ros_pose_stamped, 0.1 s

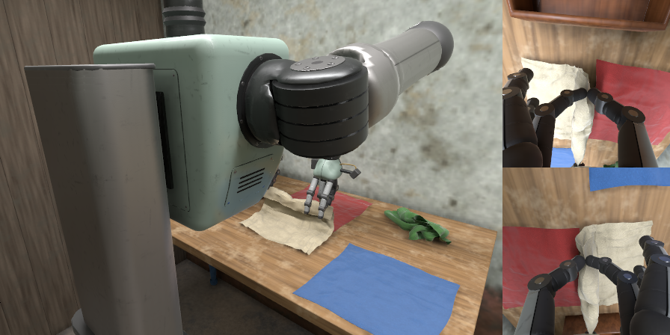R 521 -23 102, -1 0 -100, -100 -1 1, 0, tips 0 -10 143, 23 78 145, 0 6 144, -23 78 145. L 523 205 104, 0 1 -100, 100 1 0, 0, tips 0 11 143, 23 -77 145, 0 -6 144, -23 -77 145. Base. Camera -287 -435 520, 71 63 -32, 66 -75 -2
right_pose: {position: {x: 0.5214, y: -0.0226, z: 0.1024}, orientation: {x: 0.710, y: -0.704, z: -0.006, w: 0.003}}
right_gripper: {position: 0.0000}
right_thumb: {thumb_x: 0.0000, thumb_y: -0.0104, thumb_z: 0.1430}
right_index: {index_x: 0.0230, index_y: 0.0777, index_z: 0.1451}
right_middle: {middle_x: 0.0000, middle_y: 0.0061, middle_z: 0.1441}
right_ring: {ring_x: -0.0230, ring_y: 0.0777, ring_z: 0.1448}
left_pose: {position: {x: 0.5232, y: 0.2054, z: 0.1044}, orientation: {x: -0.703, y: -0.711, z: -0.001, w: 0.004}}
left_gripper: {position: 0.0000}
left_thumb: {thumb_x: 0.0000, thumb_y: 0.0106, thumb_z: 0.1428}
left_index: {index_x: 0.0230, index_y: -0.0775, index_z: 0.1447}
left_middle: {middle_x: 0.0000, middle_y: -0.0063, middle_z: 0.1438}
left_ring: {ring_x: -0.0230, ring_y: -0.0772, ring_z: 0.1449}
base: {forward: 0.0000, left: 0.0000, turn_left: 0.000}

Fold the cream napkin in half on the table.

right_pose: {position: {x: 0.5120, y: -0.0230, z: 0.0970}, orientation: {x: 0.709, y: -0.704, z: -0.022, w: 0.019}}
right_thumb: {thumb_x: 0.0000, thumb_y: 0.0055, thumb_z: 0.1349}
right_index: {index_x: 0.0230, index_y: 0.0782, index_z: 0.1452}
right_middle: {middle_x: 0.0000, middle_y: -0.0183, middle_z: 0.1297}
right_ring: {ring_x: -0.0230, ring_y: 0.0787, ring_z: 0.1450}
left_pose: {position: {x: 0.5138, y: 0.2049, z: 0.0988}, orientation: {x: -0.703, y: -0.711, z: 0.015, w: 0.020}}
left_thumb: {thumb_x: 0.0000, thumb_y: -0.0050, thumb_z: 0.1352}
left_index: {index_x: 0.0230, index_y: -0.0776, index_z: 0.1447}
left_middle: {middle_x: 0.0000, middle_y: 0.0170, middle_z: 0.1304}
left_ring: {ring_x: -0.0230, ring_y: -0.0773, ring_z: 0.1449}
base: {forward: 0.0000, left: 0.0001, turn_left: 0.000}
